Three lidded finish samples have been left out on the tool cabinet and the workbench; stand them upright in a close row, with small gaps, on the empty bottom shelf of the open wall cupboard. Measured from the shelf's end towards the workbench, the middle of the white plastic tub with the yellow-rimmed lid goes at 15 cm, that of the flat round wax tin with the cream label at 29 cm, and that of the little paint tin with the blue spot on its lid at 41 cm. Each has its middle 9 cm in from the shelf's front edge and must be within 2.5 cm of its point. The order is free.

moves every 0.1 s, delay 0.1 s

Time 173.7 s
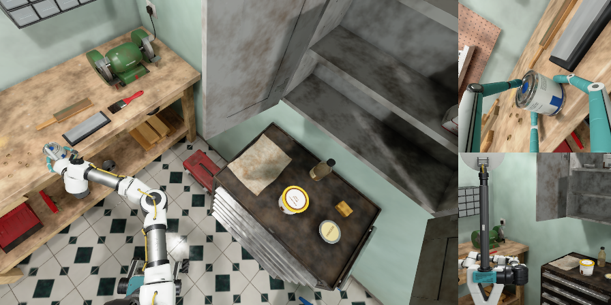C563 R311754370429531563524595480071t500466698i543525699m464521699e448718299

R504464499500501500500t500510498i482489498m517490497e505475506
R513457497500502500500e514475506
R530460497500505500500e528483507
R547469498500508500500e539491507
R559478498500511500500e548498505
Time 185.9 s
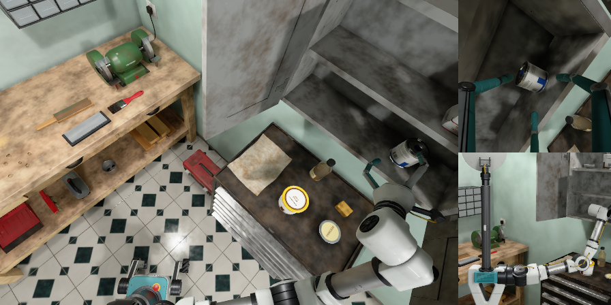C563 R635631307566530569479595478100t500444699i549528700m451528700e562686220

R457507452500500500500t500497500i502501500m498501500
R463522455499501501500t500491500i507504500m493504500
R471536461499502501500t500490500i509505500m491505500
R481550468499503501500t500493500i507504500e497524428
R487558474499503501500
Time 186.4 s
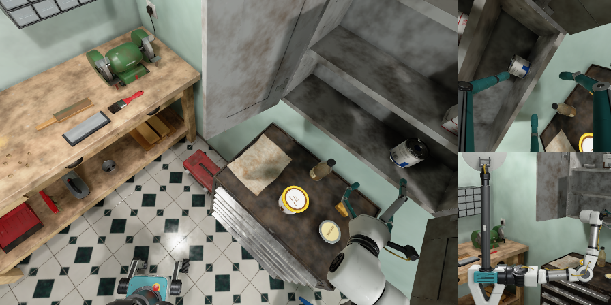C563 R620642290568530567479595478120t500433699i557533700m443533700e563695195

R491562477499503502500
R492563478499503502500
R492562478499503502500e481521442
R491562478499504501500e480523449
R491562478499504501500
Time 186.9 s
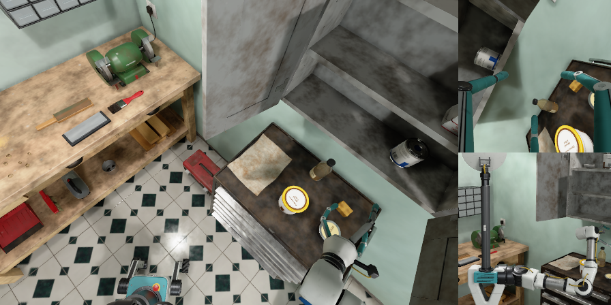C563 R617669280572532562476595479121t500433700i558533700m442533700e556705168

R492561478499504501500
R492561477499503501500e475520458
R492561478499503501500e475521463
R492561480499503501500e475522467
R494560481500504501500e476522472
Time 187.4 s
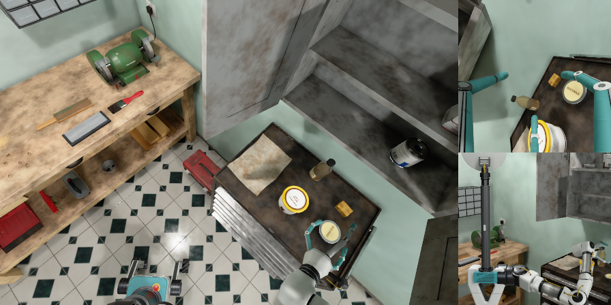C563 R615696270575533558474594480121t500433700i558533700m442533700e545714151

R497557487500503501500e480520479
R501552493e485517485
R504544499e491512492
R506536503
R506528504
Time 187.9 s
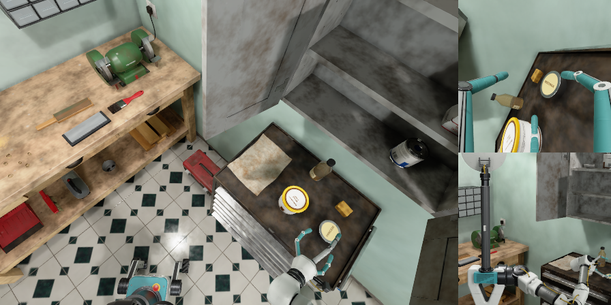C563 R616718267576533556473594480121t500433700i558533700m442533700e538721144

R505520504
R502511502
hold
hold
hold
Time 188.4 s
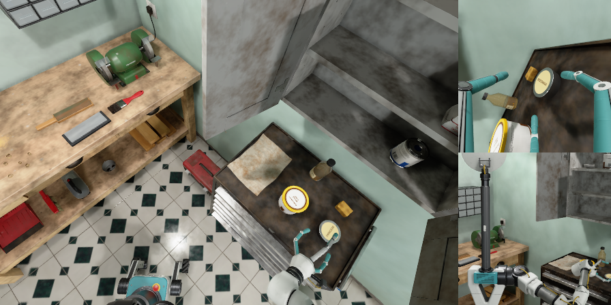C563 R617724269576534556473594480121t500433700i558533700m442533700e538722144

hold
hold
R499498500
R500498501
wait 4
R505504503
R512510507
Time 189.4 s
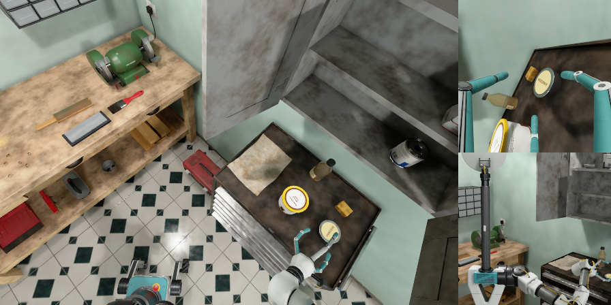C563 R617724269576534556473594480121t500433700i558533700m442533700e539722145

R518515512499501501500
R521517514
R521515514e512502516
R519513513500500500500
R518510512
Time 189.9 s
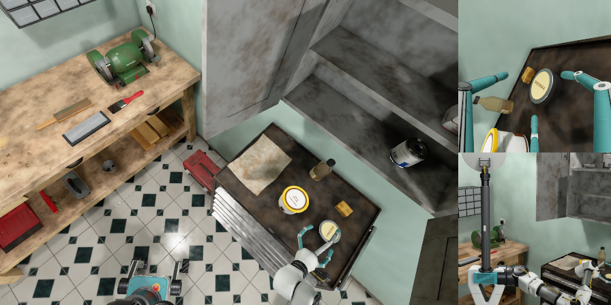C563 R626730274576535555472594480121t500433700i558533700m442533700e543722151

R516509512
R514507511
R511505509
R507502505
hold
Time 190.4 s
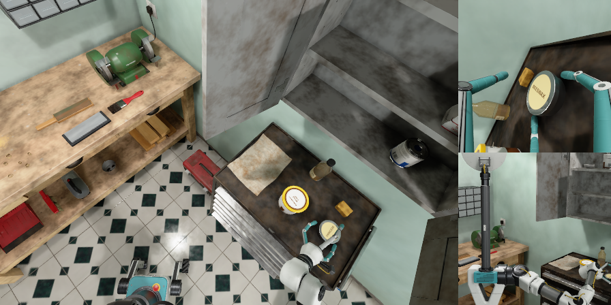C563 R633734279576535555472594480121t500433700i558533700m442533700e546721155

hold
hold
R500498500t500503500i498499500m502499500
R501499501t500508500i493496500m507496500
R500499501501499499500t500512500i490494500m510494500
Rt500512500i490494500m510494500
